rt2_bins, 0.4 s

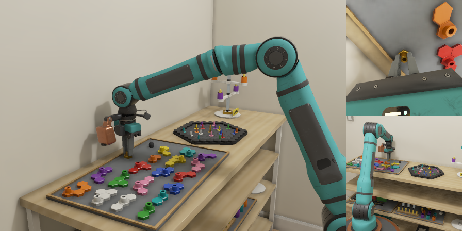R 837 -116 31, 0 0 -100, -82 57 0, 18. Camera 433 1058 511, 18 -95 -26, -98 -19 0

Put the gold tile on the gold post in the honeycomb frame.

0 128 128 146 128 128 128 255
